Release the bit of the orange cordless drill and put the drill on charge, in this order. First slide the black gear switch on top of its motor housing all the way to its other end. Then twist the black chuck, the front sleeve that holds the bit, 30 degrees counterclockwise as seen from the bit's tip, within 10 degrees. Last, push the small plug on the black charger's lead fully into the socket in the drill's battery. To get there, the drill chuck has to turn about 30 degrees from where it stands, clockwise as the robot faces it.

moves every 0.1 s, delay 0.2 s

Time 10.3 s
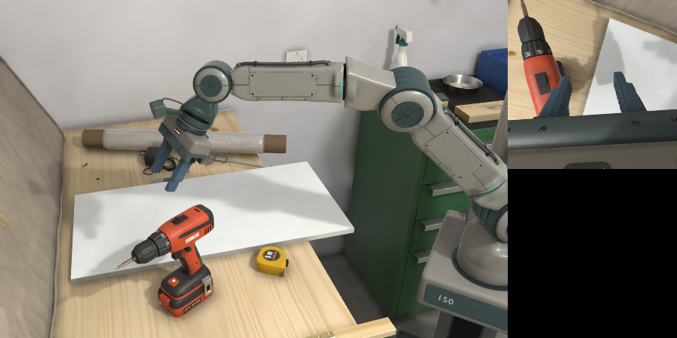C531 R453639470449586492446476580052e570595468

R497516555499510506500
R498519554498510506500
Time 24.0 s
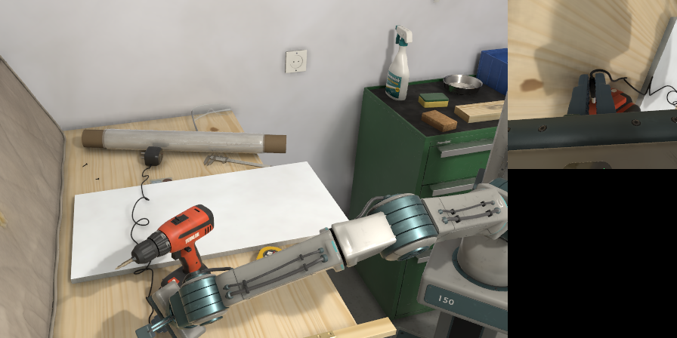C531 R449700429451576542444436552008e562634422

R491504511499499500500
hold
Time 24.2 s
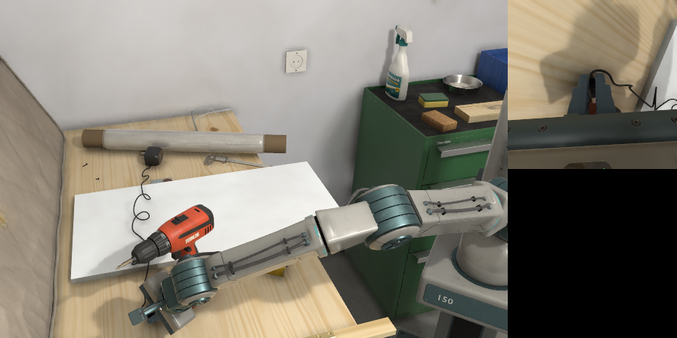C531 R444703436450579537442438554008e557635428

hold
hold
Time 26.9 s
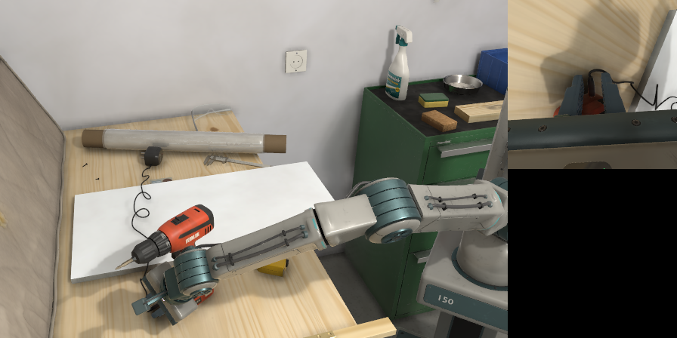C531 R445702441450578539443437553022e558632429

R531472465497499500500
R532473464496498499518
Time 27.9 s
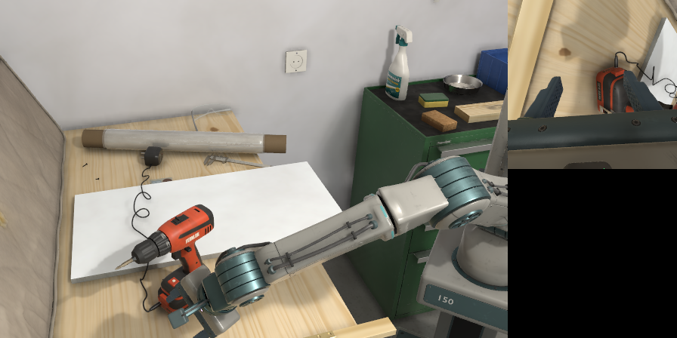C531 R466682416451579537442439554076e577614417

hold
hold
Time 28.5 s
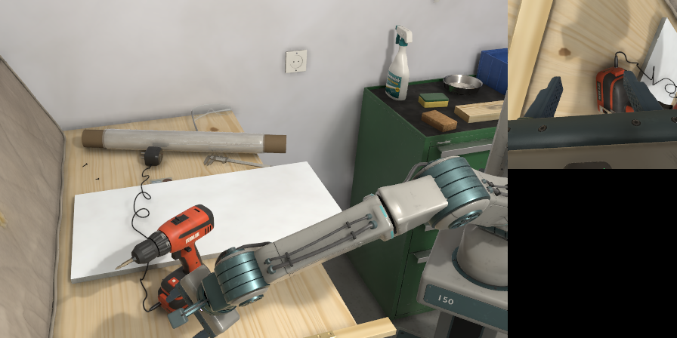C531 R466682416451579537442439554076e577614417

hold
hold
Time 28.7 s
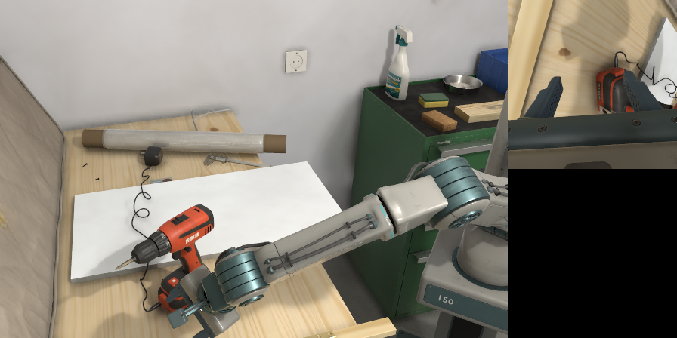C531 R466682416451579537442439554076e577614417

done
